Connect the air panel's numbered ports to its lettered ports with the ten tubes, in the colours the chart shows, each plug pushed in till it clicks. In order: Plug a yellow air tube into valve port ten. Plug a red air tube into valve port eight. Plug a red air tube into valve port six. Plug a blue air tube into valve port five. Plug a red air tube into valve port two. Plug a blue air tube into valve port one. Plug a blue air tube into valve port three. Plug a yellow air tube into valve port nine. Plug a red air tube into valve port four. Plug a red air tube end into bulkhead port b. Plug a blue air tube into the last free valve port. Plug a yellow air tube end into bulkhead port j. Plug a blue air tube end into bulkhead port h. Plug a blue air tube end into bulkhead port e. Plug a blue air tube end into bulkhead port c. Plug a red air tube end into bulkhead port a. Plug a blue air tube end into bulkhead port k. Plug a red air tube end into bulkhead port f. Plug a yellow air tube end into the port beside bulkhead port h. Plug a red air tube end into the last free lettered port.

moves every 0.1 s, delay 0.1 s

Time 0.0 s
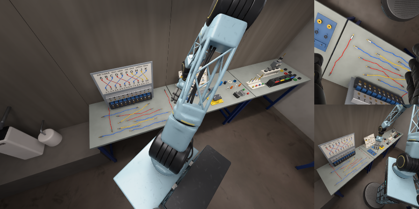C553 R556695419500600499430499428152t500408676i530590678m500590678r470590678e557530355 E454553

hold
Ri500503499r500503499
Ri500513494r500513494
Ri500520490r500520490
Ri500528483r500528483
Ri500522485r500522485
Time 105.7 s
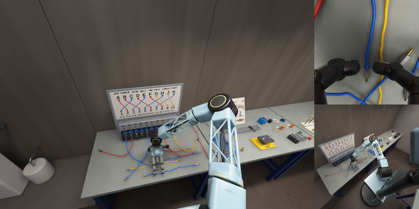C536 R502746392500600500515500401019t500477658i530624657m500520660r470625657e589599378 E491536

R501518501e496514505
R501511500e497509503
Re499504501
hold
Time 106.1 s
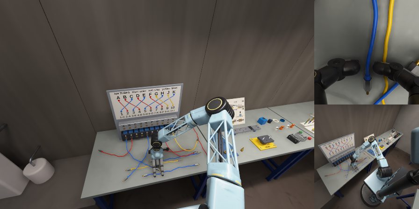C536 R503752393500600500514500401019t500477658i530624657m500520659r470625657e587605380 E491536

hold
R500502501t500502500m500498501
Rt500503500m500496501
Rt500504500
Rt500504500m500501501
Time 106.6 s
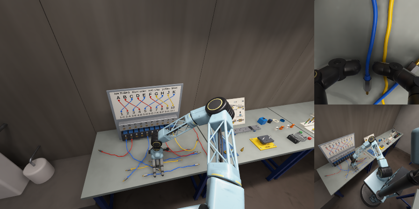C536 R503752393500600500514500401017t500479658i530624657m500519660r470625657e588605380 E491536

Rt500504500
Rt500504500
Rt500504500
hold
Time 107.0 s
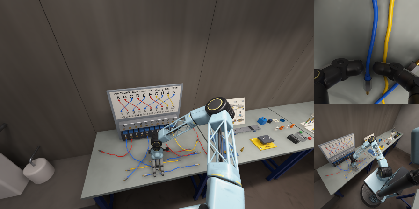C536 R503752393500600500514500401013t500483658i530624657m500520659r470625657e588605380 E491536

Rt500503500
Rt500503500
Rt500503500m500501501
Rt500503500
Rt500503500
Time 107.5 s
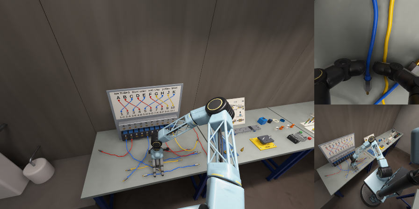C536 R503752393500600500514500401010t500487658i530624657m500520659r470625657e588605380 E491536

Rt500503500
Rt500503500
Rt500503500
R500502500t500503500
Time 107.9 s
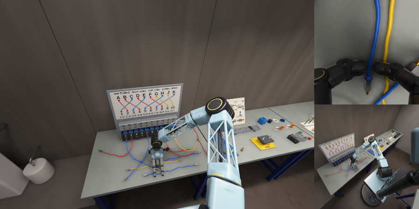C536 R503752393500600500514500401007t500490658i530624657m500520659r470625657e588605380 E491536

Rt500503500
Rt500503500
Rt500500499m500498500r500499501
Rt500505496i500497502m500488495r500495505
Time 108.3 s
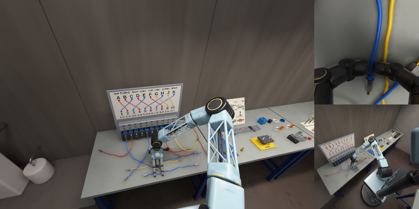C536 R503752393500600500514500401004t500493658i530624657m500520659r470625657e588605380 E491536

Rt500511491i500494505m500479489r500493506
Rt500514490i500492506m500475486r500493506
Ri500492506m500477487r500492506
Rt500513491m500478488
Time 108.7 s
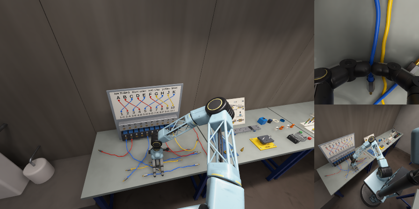C536 R503752393500600500514500401000t500496656i530621660m500515657r470621660e588606380 E491536

Ri500492506r500492506
Rt500513491i500492506m500478488r500492506
hold
Rt500514491i500492506r500492506
